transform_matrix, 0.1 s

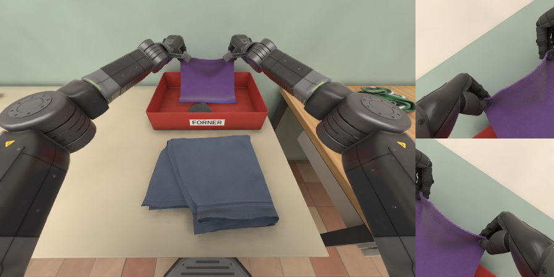R 882 -99 174, 67 20 -72, 70 15 70, 0, tips 16 37 125, 21 52 126, 2 47 125, -13 47 122, -27 49 109. L 882 103 172, 67 -19 -72, -70 15 -69, 0, tips 15 -41 124, 21 -51 126, 4 -49 125, -13 -47 121, -28 -49 109. Base. Head 0 34. Camera 209 0 398, 66 0 -75, 0 -100 0
right matrix: -0.245 0.702 0.669 0.882 0.969 0.149 0.198 -0.099 0.040 0.696 -0.717 0.174; gripper: 0.000; thumb: 0.016 0.037 0.125; index: 0.021 0.052 0.126; middle: 0.002 0.047 0.125; ring: -0.013 0.047 0.122; little: -0.027 0.049 0.109
left matrix: -0.245 -0.703 0.667 0.882 -0.969 0.153 -0.194 0.103 0.034 -0.694 -0.719 0.172; gripper: 0.000; thumb: 0.015 -0.041 0.124; index: 0.021 -0.051 0.126; middle: 0.004 -0.049 0.125; ring: -0.013 -0.047 0.121; little: -0.028 -0.049 0.109
base: 0.000 0.000 0.000
head: -0.001 0.601

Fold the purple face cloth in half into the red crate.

right matrix: -0.244 0.702 0.669 0.882 0.969 0.149 0.198 -0.100 0.039 0.697 -0.716 0.193; thumb: 0.019 0.073 0.107; index: 0.019 0.029 0.116; middle: 0.005 0.038 0.120; ring: -0.013 0.048 0.122
left matrix: -0.244 -0.703 0.668 0.883 -0.969 0.153 -0.193 0.103 0.034 -0.694 -0.719 0.192; thumb: 0.020 -0.074 0.106; index: 0.019 -0.030 0.116; middle: 0.005 -0.040 0.120; ring: -0.013 -0.048 0.121
head: -0.002 0.601
